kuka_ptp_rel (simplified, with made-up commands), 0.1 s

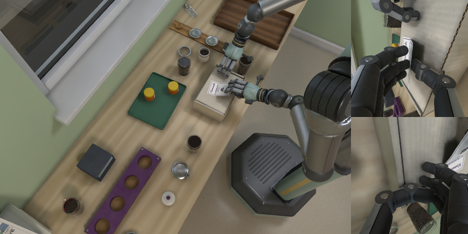R joints 71 10 -111 67 -39 14 38, 512 78 85, -12 50 -86, -33 80 51, 0, tips 0 21 110, 23 29 146, 0 23 145, -23 24 147. L joints -27 4 -40 107 58 -13 2, 412 149 116, 84 28 -47, -42 -23 -88, 0, tips 0 8 145, 23 -11 146, 0 -5 144, -23 -11 147. Torso joints 871. Base. Camera 57 777 1288, 32 -27 -91, -65 -76 0

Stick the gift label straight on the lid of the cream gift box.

R: SET_middle({middle_x 0.0, middle_y 0.9, middle_z 0.8})
